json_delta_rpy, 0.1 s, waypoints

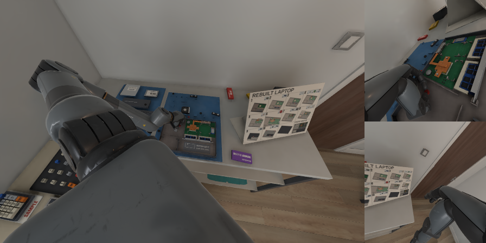R 582 -241 429, 0 0 -100, 100 0 0, 96, tips 17 -13 122, 29 106 123, 6 107 125, -18 107 121. L 372 378 23, 3 -1 -100, -98 -18 -3, 1, tips 17 -33 107, 25 -56 109, 6 -44 68, -13 -41 60. Base. Head 48 55. Camera 99 54 661, 39 43 -82, 74 -68 0

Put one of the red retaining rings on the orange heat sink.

{"right": {"position": {"x": -0.2, "y": -0.5, "z": 0.2}}, "left": {"position": {"x": 2.4, "y": -3.4, "z": 14.9}, "rotation": {"roll": 0.5, "pitch": -0.1, "yaw": 0.0}, "grip": 0.00, "thumb": {"thumb_x": 1.0, "thumb_y": -6.0, "thumb_z": -2.0}, "index": {"index_x": 0.0, "index_y": 5.0, "index_z": -3.0}, "middle": {"middle_x": 0.0, "middle_y": 0.0, "middle_z": -2.0}, "ring": {"ring_x": 0.1, "ring_y": -0.1, "ring_z": -0.1}}, "head": {"pan": -0.8, "tilt": -0.2}}
